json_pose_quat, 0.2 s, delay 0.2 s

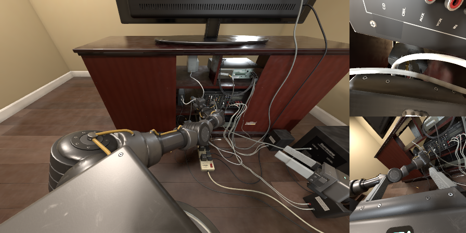R 493 -47 438, 25 97 -7, 86 -25 -43, 110. L 739 491 280, 36 93 1, 0 1 -100, 11. Head 45 41. Camera 110 59 762, 53 53 -66, 70 -71 0
{"right": {"position": [0.493, -0.047, 0.438], "rotation": [0.528, -0.663, -0.309, -0.431], "gripper": 0.110}, "left": {"position": [0.739, 0.491, 0.280], "rotation": [0.697, -0.693, 0.130, -0.130], "gripper": 0.011}, "head": [0.780, 0.722]}

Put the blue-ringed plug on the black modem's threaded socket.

{"right": {"position": [0.493, -0.048, 0.438]}, "left": {"position": [0.752, 0.476, 0.281], "rotation": [0.695, -0.695, 0.129, -0.131], "gripper": 0.000}, "head": [0.782, 0.721]}
